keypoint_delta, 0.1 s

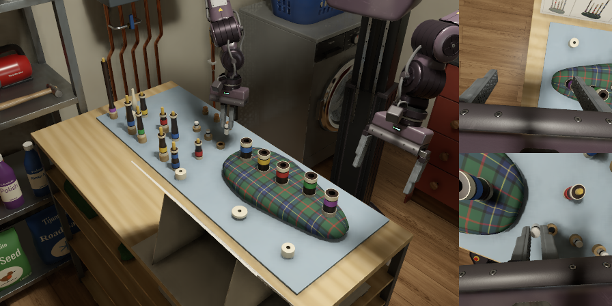R -11 779 1185, -7 98 -19, -93 0 36, 14. L 319 612 737, -25 94 -24, -69 1 73, 110. Base. Camera 903, 0 60 80, 100 0 0

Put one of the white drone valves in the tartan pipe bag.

R520470463490500505514500494 L500501499500499500500499500 B500500500
